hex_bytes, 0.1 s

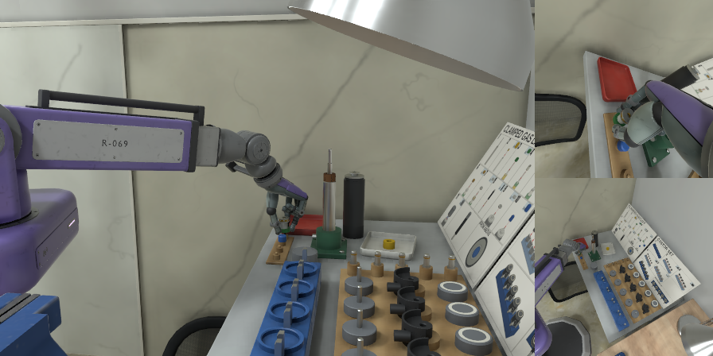R 36 363 1159, 0 100 0, 75 0 66, 19, tips 15 29 122, 24 63 123, 6 63 122, -8 29 64, -17 31 57. Camera 392, 0 21 98, 100 1 0

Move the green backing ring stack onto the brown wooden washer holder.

80380580E800800800F5B800800800800800800800800800800800800800800800
